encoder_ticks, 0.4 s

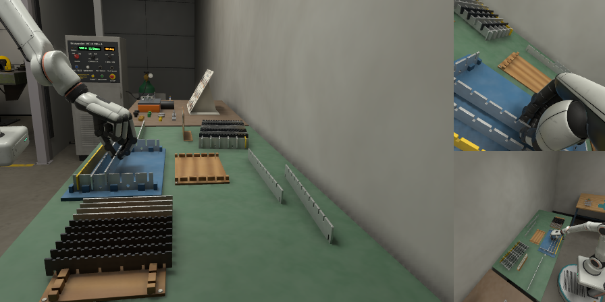R joints 43 9 130 73 25 -109, 502 -270 61, 8 1 -100, 98 -19 7, 0, tips 21 55 176, 34 75 178, 9 76 176, -14 61 80, -31 59 72. Torso joints 524. Base. Camera 476 -1306 344, 33 91 -26, 94 -34 2
2535,2152,3530,2876,2332,808,0,21,55,176,34,75,178,9,76,176,-14,61,80,-31,59,72,524,0,0,2048

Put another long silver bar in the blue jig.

2539,2161,3529,2896,2334,783,0,22,69,171,32,69,175,8,68,172,-15,62,79,-30,59,73,524,0,0,2048
